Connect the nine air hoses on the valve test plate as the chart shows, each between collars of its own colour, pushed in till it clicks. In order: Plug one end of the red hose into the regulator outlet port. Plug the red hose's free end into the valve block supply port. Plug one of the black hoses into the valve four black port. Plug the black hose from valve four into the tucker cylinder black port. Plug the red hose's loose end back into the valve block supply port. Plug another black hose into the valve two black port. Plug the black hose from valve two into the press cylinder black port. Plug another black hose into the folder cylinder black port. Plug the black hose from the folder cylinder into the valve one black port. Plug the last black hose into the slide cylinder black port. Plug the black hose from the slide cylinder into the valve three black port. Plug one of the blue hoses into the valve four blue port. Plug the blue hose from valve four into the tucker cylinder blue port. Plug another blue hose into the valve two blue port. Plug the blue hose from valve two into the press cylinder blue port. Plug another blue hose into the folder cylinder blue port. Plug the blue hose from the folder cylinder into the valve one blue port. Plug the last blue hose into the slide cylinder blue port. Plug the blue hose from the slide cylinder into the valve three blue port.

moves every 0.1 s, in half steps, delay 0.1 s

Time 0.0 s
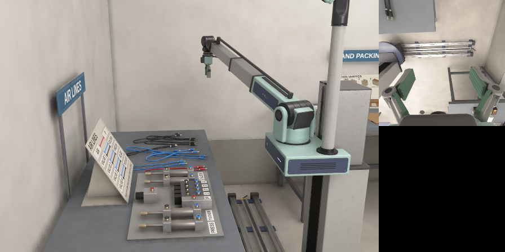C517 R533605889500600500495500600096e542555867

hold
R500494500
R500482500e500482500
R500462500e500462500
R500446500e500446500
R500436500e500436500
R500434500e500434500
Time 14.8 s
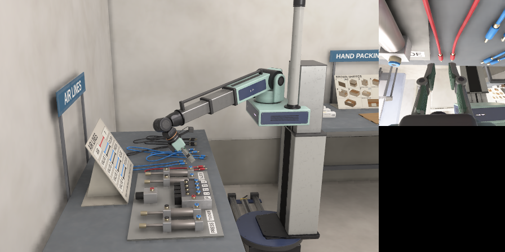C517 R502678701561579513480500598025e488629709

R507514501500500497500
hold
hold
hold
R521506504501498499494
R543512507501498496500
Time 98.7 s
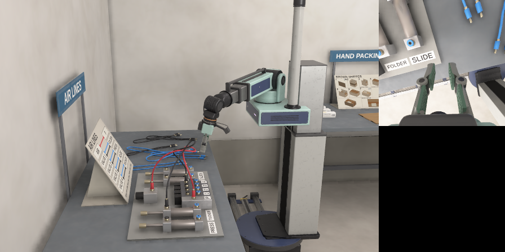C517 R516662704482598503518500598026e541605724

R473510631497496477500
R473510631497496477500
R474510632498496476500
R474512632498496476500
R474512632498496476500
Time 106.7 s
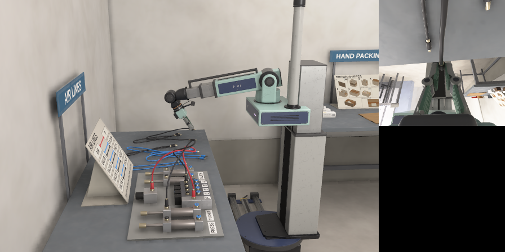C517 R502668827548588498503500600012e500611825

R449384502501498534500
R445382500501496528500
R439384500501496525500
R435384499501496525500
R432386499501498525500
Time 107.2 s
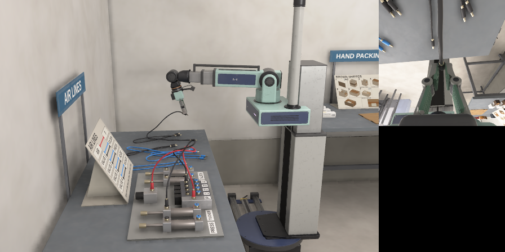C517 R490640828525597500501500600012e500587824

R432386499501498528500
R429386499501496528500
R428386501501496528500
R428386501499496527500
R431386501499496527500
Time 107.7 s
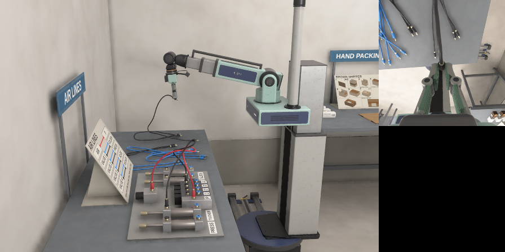C517 R476618827507600501498500600012e496565824

R434384501498496526500
R436382500499498524500
R439382500498498523500
R442380500499498521500
R448378500501498520500
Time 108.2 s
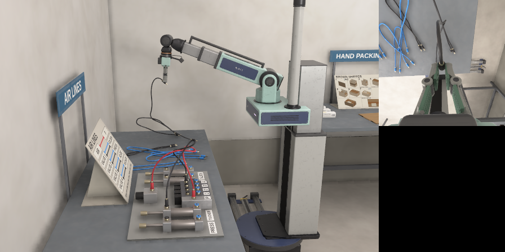C517 R463593827489599499496500600012e492544825

R456374500501498517500
R465374500499498516500
R476380499
R483392501
R492412500500500503500
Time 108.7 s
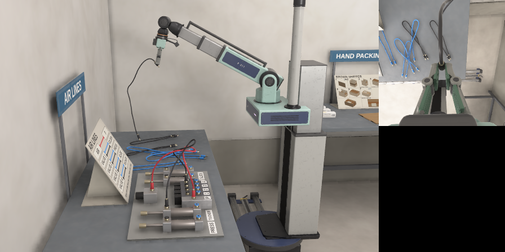C517 R455567827479598499495500600012e488522825

R497432500
R500460500
hold
hold
hold
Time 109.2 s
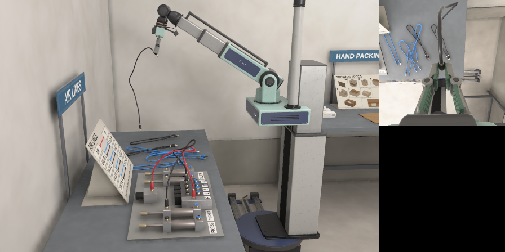C517 R454556827478597499495500600012e488514825

hold
hold
hold
hold
hold
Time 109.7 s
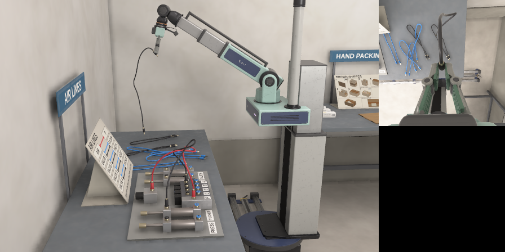C517 R454556827478598499495500600012e488514825

hold
hold
hold
hold
hold
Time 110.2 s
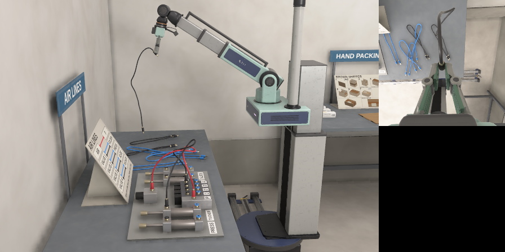C517 R454556827478598499495500600012e488514825

hold
hold
hold
hold
hold
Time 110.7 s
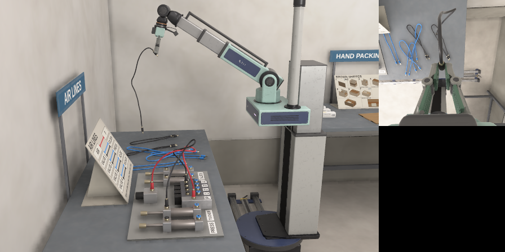C517 R454556827478598499495500600012e488514825

hold
hold
hold
hold
hold
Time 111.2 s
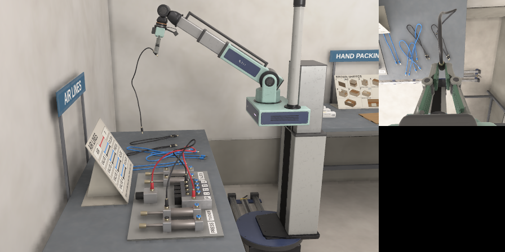C517 R454556827478598499495500600012e488514825

hold
R516500480500500503500
R535502457499500504500
R561502426499500507500
R578504409500500508500
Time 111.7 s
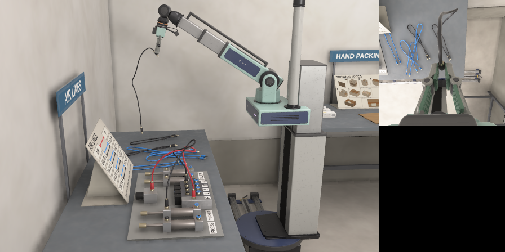C517 R457556823476597499495500600012e493515820

R586504400499500510500
R587506396499500510500
R587504396497500509500
R587506396497498509500
R587506396497498509500
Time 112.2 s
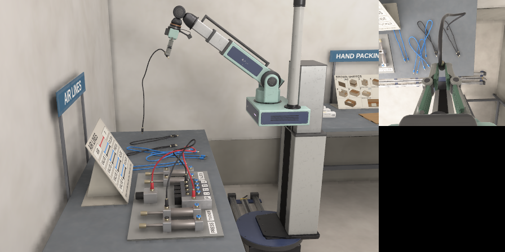C517 R476557801470595499495500600012e515518801

R587506396499500510500
R587504396500500508500
R587504396499500507500
R587506396497500509500
R586506397497500509500
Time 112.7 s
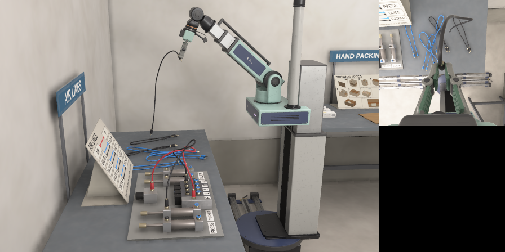C517 R495558779463593499495499600012e536522783

R587506396499498510500
R587506396497498509500
R587508396499500507500
R586514397499500507500
R586522397
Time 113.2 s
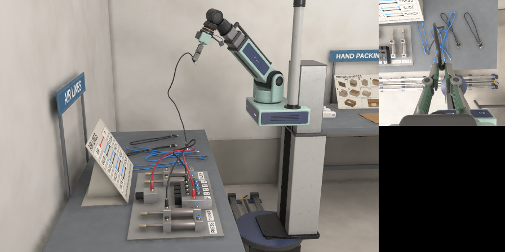C517 R514559757457590498495500600012e555526766

R585532398
R583546403
R575558406
R548580414
R519600419
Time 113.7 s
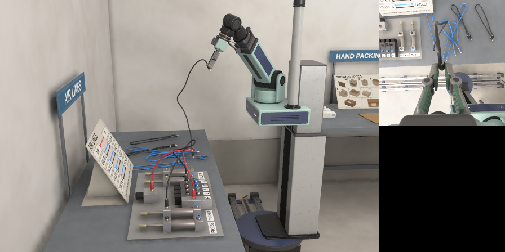C517 R532570734455589498495499600012e570535750

R495612424498500496500
R486616421
R483612418
R483610413
R480604407
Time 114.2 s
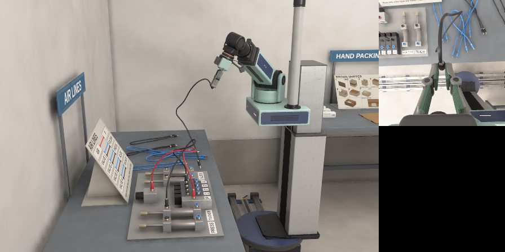C517 R531591719456590498495500600012e568554737

R482600403499502499500
R483596399499502501500
R486594396499502504500
R490594394499500507500
R493594394499500510500
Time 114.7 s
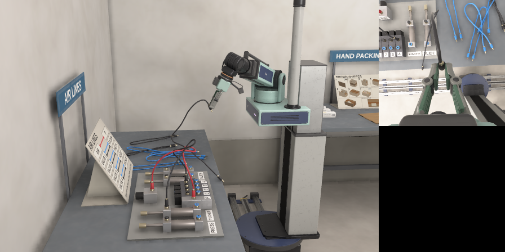C517 R528612698455589499497500600012e565570718

R500592395499500513500
R507590394498498517500
R511584389498498520500
R512578385498498523500
R513572381498498523500
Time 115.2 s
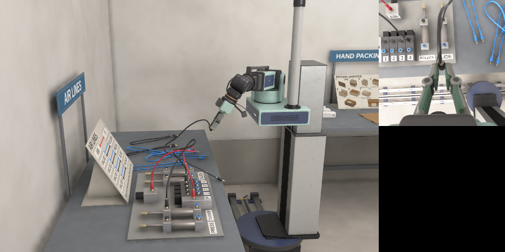C517 R528632675445584498496500600012e570588697

R512568379499498524500
R511566378499498524500
R508568378498498526500
R506572382498498526500
R499576387496498524500
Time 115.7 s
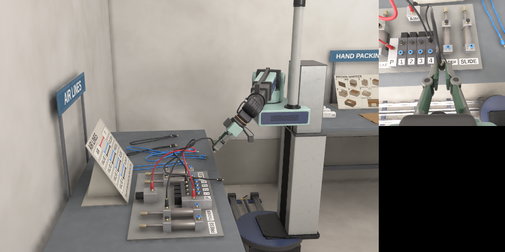C517 R531647649431572497495500600012e578606673

R476576397498498520500
R446570405499498513500
R413558423
R392546440500500500500
R387538457500500497500
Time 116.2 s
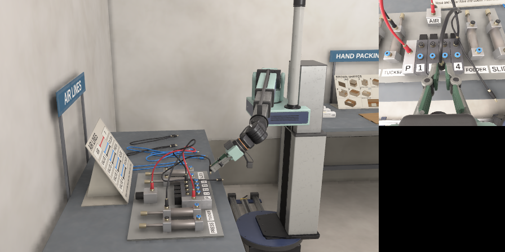C517 R519662627423564496495500600012e570622654

R392532472500500494500
R412528483
R432522491
R460514496
hold
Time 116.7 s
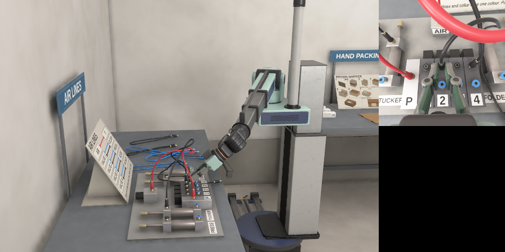C517 R502668623425566496495500600012e553626648

hold
hold
hold
hold
hold
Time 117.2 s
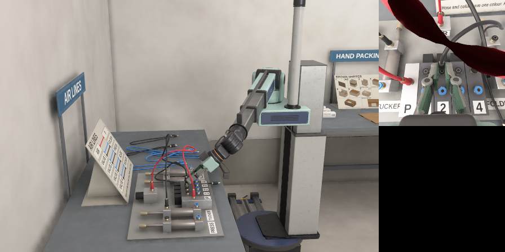C517 R500668623425566496495500600012e552626648

hold
hold
hold
hold
hold
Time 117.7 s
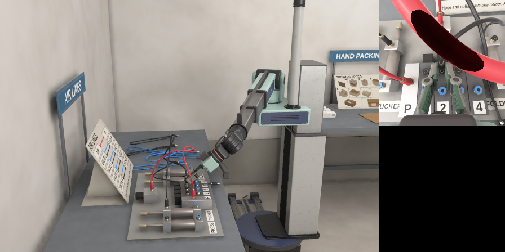C517 R500668623425566496495500600012e552626648

hold
R500506500500500503500
R501510499
R501514499
R501514499500500503500
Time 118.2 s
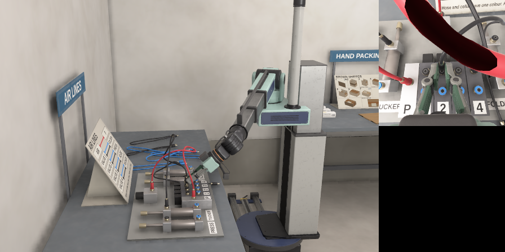C517 R500669623424565496495500600012e553628648

R500516500
R500516500
hold
hold
hold
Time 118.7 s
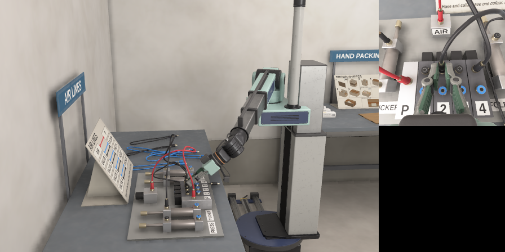C517 R501671623423564496495500600012e553630648

R500512500
R500520500
R500526500
R499524499
R499526499
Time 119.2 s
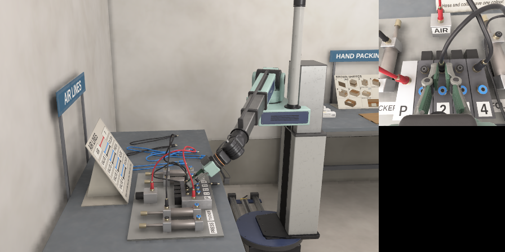C517 R501673623422563495495500600012e554632648

R499526499501500496500
R499520499
hold
R497508500
R497498500
R497494500
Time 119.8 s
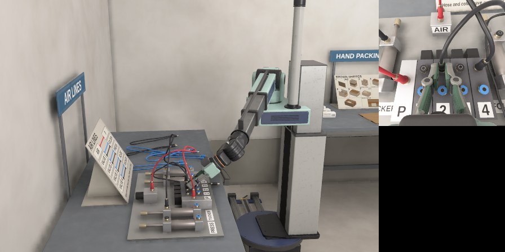C517 R501674623422563496494500600012e554633648

hold
hold
R500498500
R500500500500500500514
R500500500500500500513
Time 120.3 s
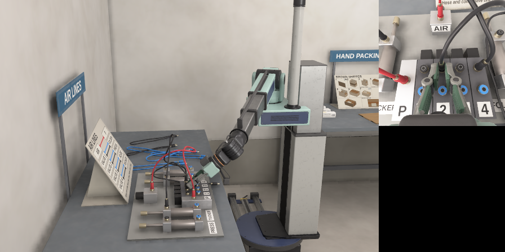C517 R501674623424565496495500600012e553632648

hold
hold
R503498500
R521484501
R547470503500500503500
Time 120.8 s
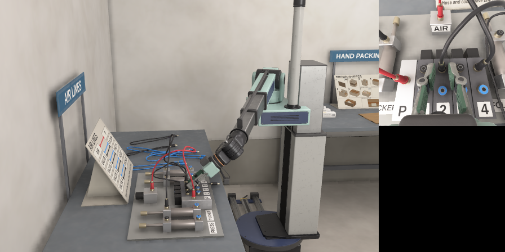C517 R502672623424565496495500600025e554631648

R578458508
R601452513
R603442525500500492500
R592436534501500482500
R565444542502500469500
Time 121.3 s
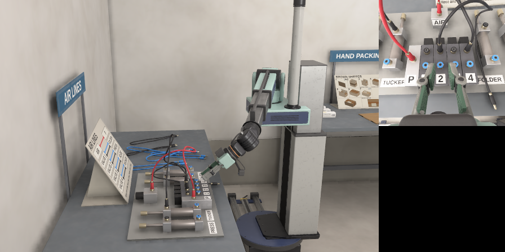C517 R520662627426567496495500600025e569620653

R542462545503500459535
R527486547501500455500
R521504547503500453500
R520518549503500453500
R518520548503500453500
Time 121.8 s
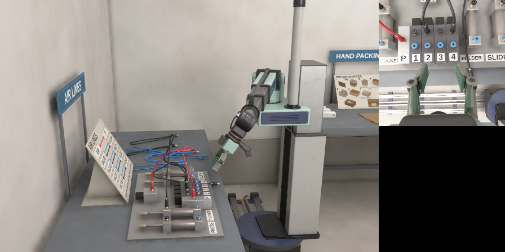C517 R527659637450587497494500600060e564608662

R517520546503500453500
R516516548503500453500
R514516549503500453500
R513518551501500455500
R510520551500500456500
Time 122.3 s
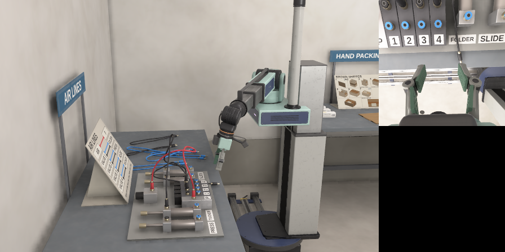C517 R531663648485599499494500600060e552605670

R506520549502500460500
R499522548502500469500
R493520543502500480500
R492516529501500490500
hold
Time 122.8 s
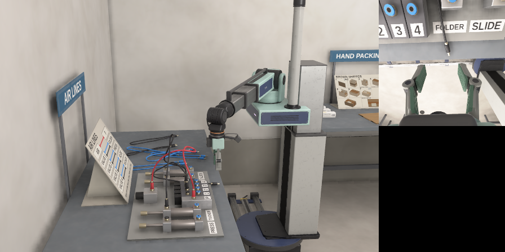C517 R530667657503600500494500600060e541608678

hold
hold
R499514501501494487462
R499528504502486472500
R495540506503482462500
R496544507504480460500
